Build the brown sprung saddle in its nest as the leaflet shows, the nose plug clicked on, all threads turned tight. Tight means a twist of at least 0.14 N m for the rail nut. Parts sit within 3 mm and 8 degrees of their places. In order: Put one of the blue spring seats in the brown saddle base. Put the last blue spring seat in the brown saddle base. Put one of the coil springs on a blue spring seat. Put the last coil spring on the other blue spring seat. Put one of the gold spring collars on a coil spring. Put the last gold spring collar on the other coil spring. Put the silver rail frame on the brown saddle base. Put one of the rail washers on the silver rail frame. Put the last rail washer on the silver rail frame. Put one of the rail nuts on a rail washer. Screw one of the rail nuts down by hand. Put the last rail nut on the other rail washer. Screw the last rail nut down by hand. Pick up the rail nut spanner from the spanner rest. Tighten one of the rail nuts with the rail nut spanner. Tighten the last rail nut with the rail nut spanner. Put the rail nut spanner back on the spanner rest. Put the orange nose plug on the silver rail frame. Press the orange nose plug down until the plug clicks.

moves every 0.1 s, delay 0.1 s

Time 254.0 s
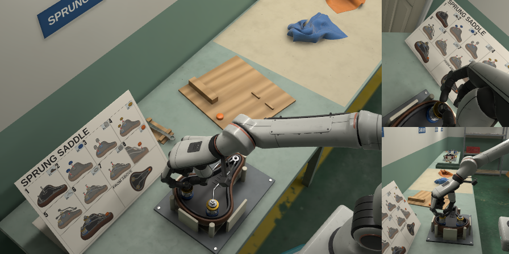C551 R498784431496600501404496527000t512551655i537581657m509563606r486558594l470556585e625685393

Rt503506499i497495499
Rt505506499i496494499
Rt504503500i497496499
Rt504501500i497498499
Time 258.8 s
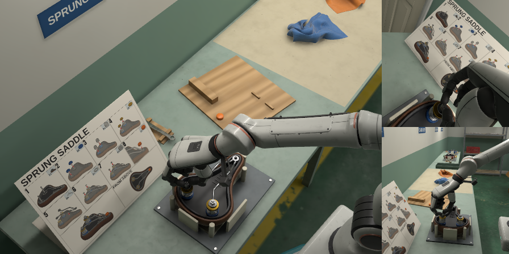C551 R498784431496600501404496527000t520552655i530580657m509563606r486558594l470556585e625685393

Rt507502499
Rt505503499
Rt502498500i499502500
Rt502495500i499505500
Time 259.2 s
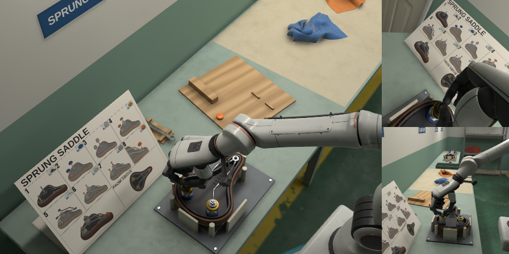C551 R498784431496600501404496527000t525551654i526580657m509563606r486558594l470556585e625685393

Rt500495500i500505500
Rt495497500i505503500
Rt489502500i510498500
Rt487505500i512495500
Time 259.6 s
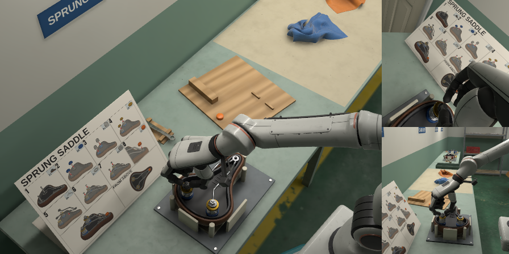C551 R498784431496600501404496527006t520547654i531585657m509563606r486558594l470556585e625685393

Rt490507500i508494500
Rt496506500i502494499
Rt502506500i497494499
Rt505506499i496494499
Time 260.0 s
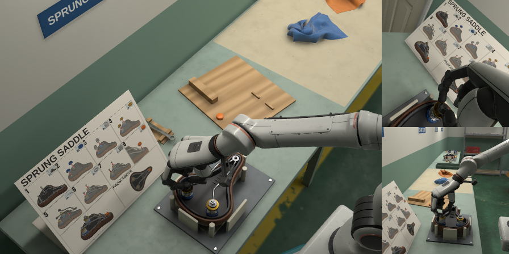C551 R498784431496600501404496527000t512554654i538577656m509563606r486558594l470556585e625685393

Rt505503499i497497499
Ri497498499
Rt505501499i497499499
Rt505501499i496499498
